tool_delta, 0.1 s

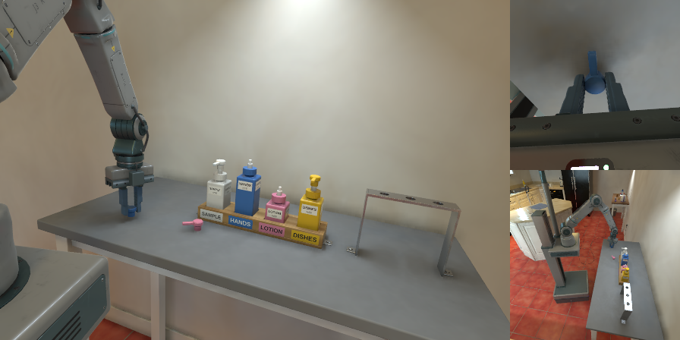R -311 335 756, 0 100 -1, 67 1 74, 25. Base. Camera 367, 2 26 97, 100 -8 0

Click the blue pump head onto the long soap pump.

R489511458500500491490 B500500500
